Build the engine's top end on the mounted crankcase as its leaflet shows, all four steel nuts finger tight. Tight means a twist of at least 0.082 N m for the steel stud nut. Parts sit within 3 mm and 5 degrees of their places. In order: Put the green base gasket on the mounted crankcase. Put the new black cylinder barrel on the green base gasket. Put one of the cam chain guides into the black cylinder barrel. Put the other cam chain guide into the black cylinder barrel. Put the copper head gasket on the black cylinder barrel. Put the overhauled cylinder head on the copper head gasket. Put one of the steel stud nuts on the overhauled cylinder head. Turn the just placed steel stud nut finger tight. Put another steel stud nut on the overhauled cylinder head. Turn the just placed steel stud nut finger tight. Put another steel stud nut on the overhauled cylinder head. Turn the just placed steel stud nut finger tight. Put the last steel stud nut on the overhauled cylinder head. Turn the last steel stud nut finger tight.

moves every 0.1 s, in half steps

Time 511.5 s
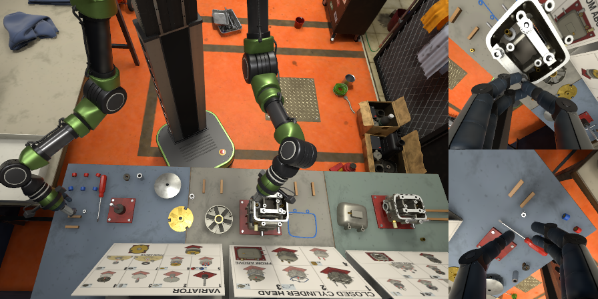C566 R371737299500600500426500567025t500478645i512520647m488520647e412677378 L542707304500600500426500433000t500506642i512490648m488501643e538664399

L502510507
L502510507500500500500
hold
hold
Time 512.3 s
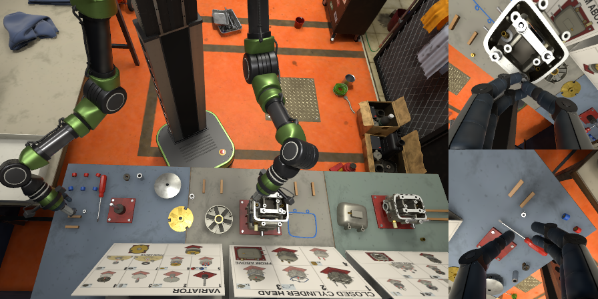C566 R371737299500600500426500567025t500478645i512520647m488520647e412677378 L542706304500600499419499441000t500506642i512490648m488501643e539663398

hold
hold
L502510507501502498500
hold
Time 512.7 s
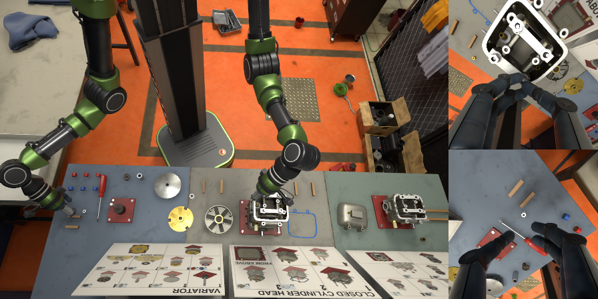C566 R371737299500600500426500567025t500478645i512520647m488520647e412677378 L543706304500600500417499444000t500506643i512490648m488501643e539663397

hold
L502500501500500500500
hold
hold
hold
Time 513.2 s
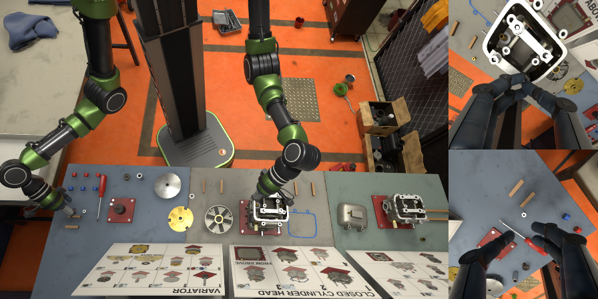C566 R371737299500600500426500567025t500478645i512520647m488520647e412677378 L543706303500600500417499444000t500506643i512493646m488501643e539663397

hold
L500498503500500500500
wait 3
Lt500485492
Lt500490495i500511495m500501499
Lt500502500i500499498m500490502
Lt500512502i500490500m500483503
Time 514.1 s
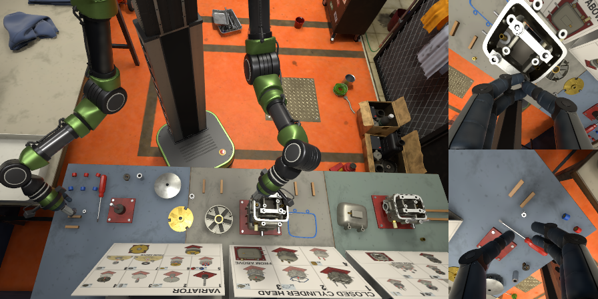C566 R371737299500600500426500567025t500478645i512520647m488520647e412677378 L543706303500600500417500445000t500506643i512492646m488498643e539662397

Lt500514503i500488501m500483504
Lt500513502m500489502
Lt500505501i500495501
Lm500498500
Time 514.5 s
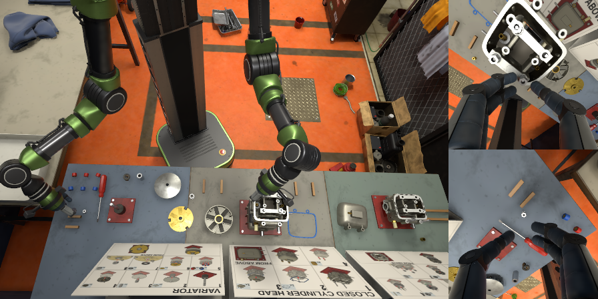C566 R371737299500600500426500567025t500478645i512520647m488520647e412677378 L543706303500600500417499445021t500520646i512481647m488482646e539663397

hold
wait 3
L499514507501456498500
L497526510504420498500
L497524510503426500500
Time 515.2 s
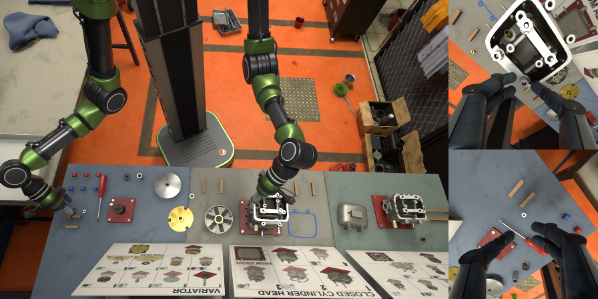C566 R371737299500600500426500567025t500478645i512520647m488520647e412677378 L543708304500600501430501429021t500520646i512481647m488482646e538665400

L496512507500458500500
hold
hold
L503502503
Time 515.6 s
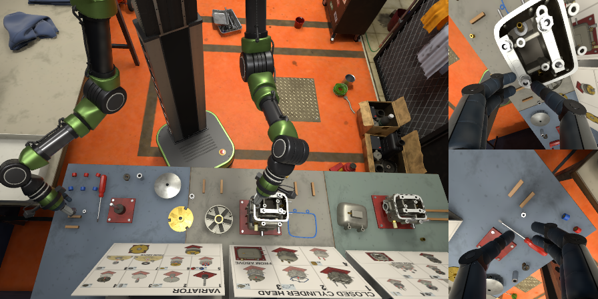C566 R371737299500600500426500567025t500478645i512520647m488520647e412677378 L542709304500600501444501417022t500520646i512481647m488482646e536666403

Li500501500
L504496501t500495500i500506500m500505500
L507490498498502499500
L507490498t500495500i500506500m500505500
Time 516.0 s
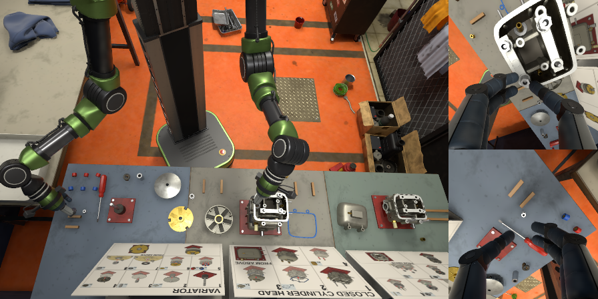C566 R371737299500600500426500567025t500478645i512520647m488520647e412677378 L542709304500600501444501417014t500517646i512485647m488485647e536666402

L507492498t500495500i500506500m500505500
Lt500495500i500506500m500505500
Lt500495500i500501499m500505500
Lt500494500m500505500
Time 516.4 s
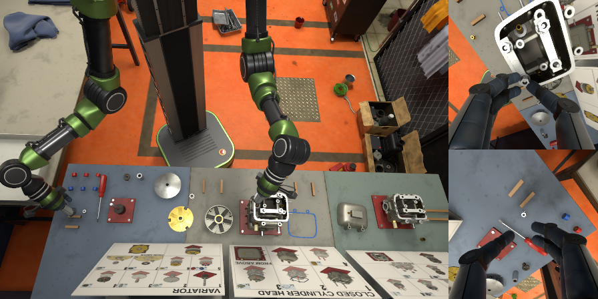C566 R371737299500600500426500567025t500478645i512520647m488520647e412677378 L542708304500600501444501417007t500513646i512487648m488490647e536666402

Lt500494500m500505500
Lt500496498i500506498m500502499
Lt500488494i500512496m500508496
Lt500481490i500518494m500513494
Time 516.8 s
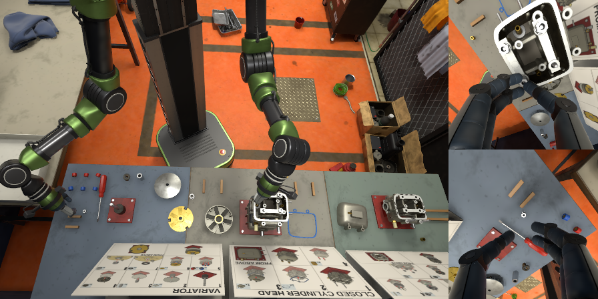C566 R371737299500600500426500567025t500478645i512520647m488520647e412677378 L542708304501600501443501418000t500508645i512492645m488497645e536666402

hold
L503500505499508502500i500514494m500508496
L505502507499520502500t500484492
L505502512500524500500t500484492i500514493m500502499
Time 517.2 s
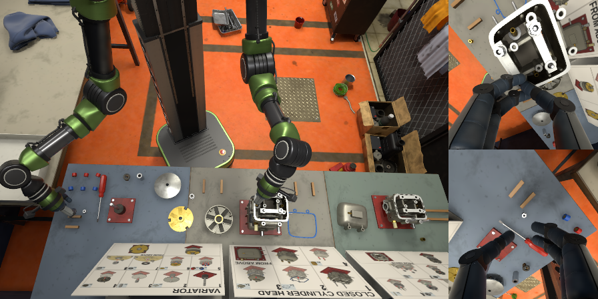C566 R371738298500600500426500567025t500478645i512520647m488520647e413677378 L542708302500600500438500421000t500505643i512495645m488507640e537666401

L505500512500518500500
L505500512
Li500512494
Lt500484491
hold
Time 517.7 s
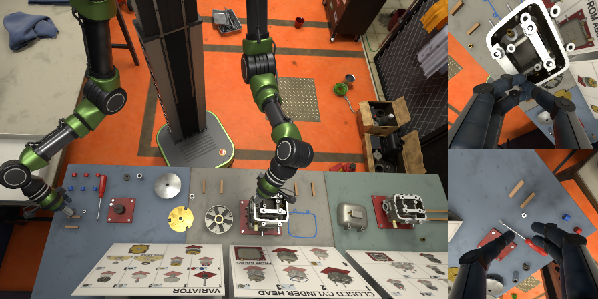C566 R371738298500600500426500567025t500478645i512520647m488520647e413677378 L542708302500600499434500425000t500506644i512495645m488508640e537665401

L501498506500500500500
hold
hold
hold
L502498510i500514494
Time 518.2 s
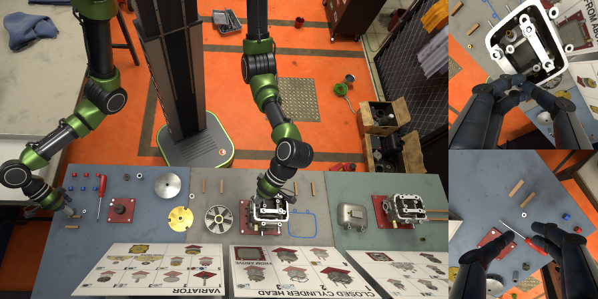C566 R371738298500600500426500567025t500478645i512520647m488520647e413677378 L542708302501600499434500425000t500506644i512493646m488508640e537665400

Lt500488494i500510495m500495501
Lt500501499i500499499m500485505
Lt500511501i500491500m500481505
Lt500514502i500489501m500480506
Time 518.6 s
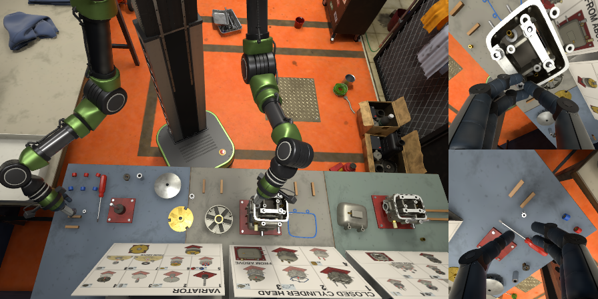C566 R371738298500600500426500567025t500478645i512520647m488520647e413677378 L542708302501600499434500425000t500509644i512491646m488503641e537665400

Li500488501m500479506
Lt500505501m500482504
Li500498500m500491501
Li500501500m500497500
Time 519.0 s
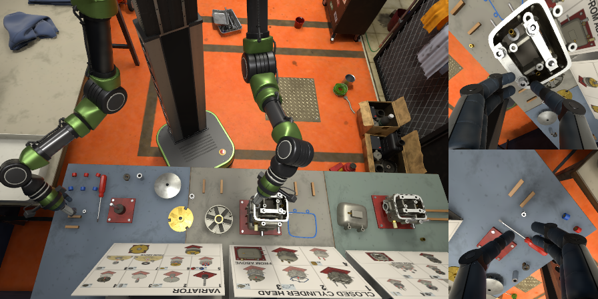C566 R371737299500600500426500567025t500478645i512520647m488520647e412677378 L543708303500600499434500425022t500520646i512480647m488481647e537665401

hold
hold
hold
hold
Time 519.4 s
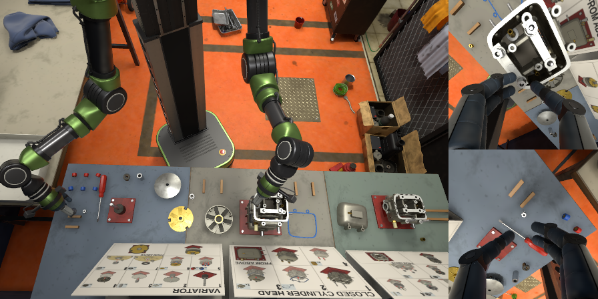C566 R371737299500600500426500567025t500478645i512520647m488520647e412677378 L542708303500600499434500425021t500520646i512481647m488481646e537665400

hold
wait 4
L500498503
L499498502502500501500
hold
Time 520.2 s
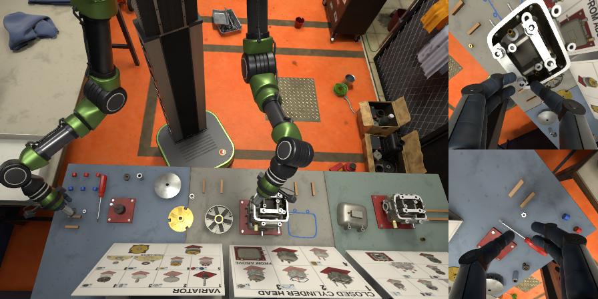C566 R371737299500600500426500567025t500478645i512520647m488520647e412677378 L542708303500600500434500425021t500520646i512481647m488481646e537665400

hold
hold
L503502513500458500500
L503504518500422500500
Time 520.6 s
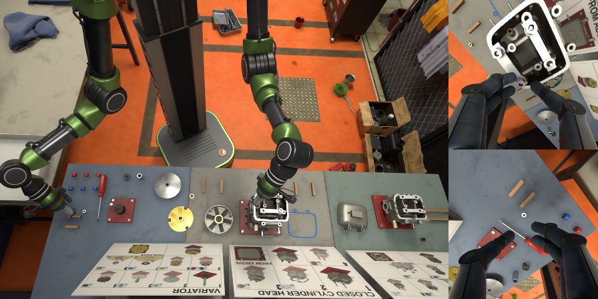C566 R371737299500600500426500567025t500478645i512520647m488520647e412677378 L542708303500600501438500421021t500520646i512481647m488481646e537665401

L502504517498426499500
L500500510498458499500
L501498506
hold
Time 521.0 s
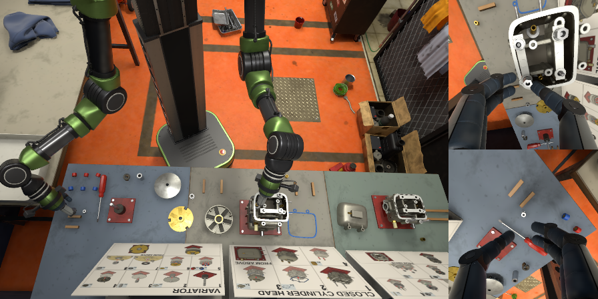C566 R371737299500600500426500567025t500478645i512520647m488520647e412677378 L542708305500600500467500406021t500520646i512481647m488481646e535668405

hold
hold
L498496499
L498494496
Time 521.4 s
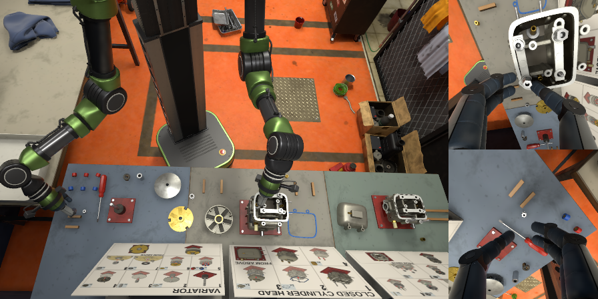C566 R371737299500600500426500567025t500478645i512520647m488520647e412677378 L542708304500600501467501406021t500520646i512481647m488481646e535668405

L499494494
hold
hold
L500500503
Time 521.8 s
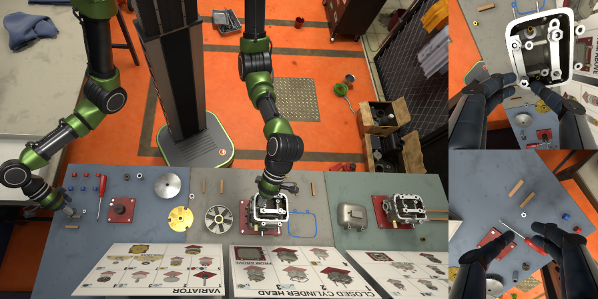C566 R371737299500600500426500567025t500478645i512520647m488520647e412677378 L542708303500600501467501406021t500520646i512481647m488481646e535667404

hold
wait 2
Lt500495500i500504500m500504500
Li500505500m500505500
Lt500495500i500505500
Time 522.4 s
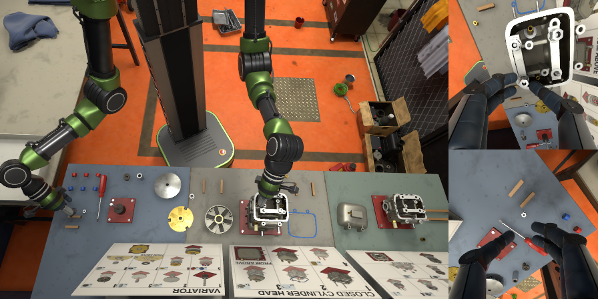C566 R371737299500600500426500567025t500478645i512520647m488520647e412677378 L542708303500600500467501406017t500517646i512483647m488483646e535668404

Lt500495500i500505500m500505500
Lt500495500i500505500m500505500
Lt500499500i500505500m500505500
Li500505500m500505500
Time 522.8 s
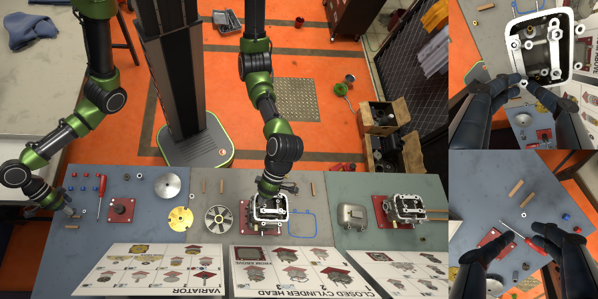C566 R371737299500600500426500567025t500478645i512520647m488520647e412677378 L542708303500600500467501406007t500513646i512488647m488488647e535667404

Li500499500m500505500
Li500499500m500505500
Lt500496498i500503499m500502499
Lt500489496i500509497m500505497
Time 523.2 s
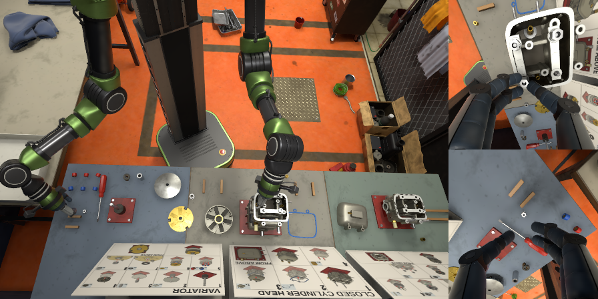C566 R371737299500600500426500567025t500478645i512520647m488520647e412677378 L542708303500600500467501406004t500513646i512490647m488494646e535668404

Lt500484493i500513495m500509495
Lt500485493i500514494
Lt500486493i500514494m500507497
Lm500505498
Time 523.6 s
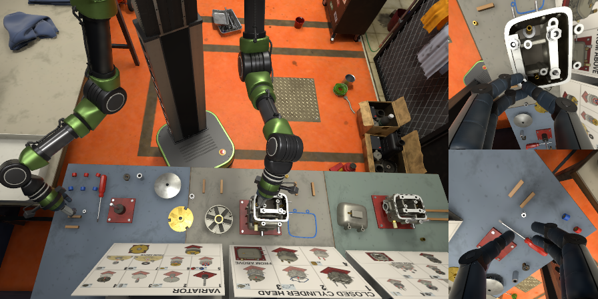C566 R371737299500600500426500567025t500478645i512520647m488520647e412677378 L542708303500600500467500406000t500506643i512492646m488502642e535667404

hold
Li500515493
hold
hold
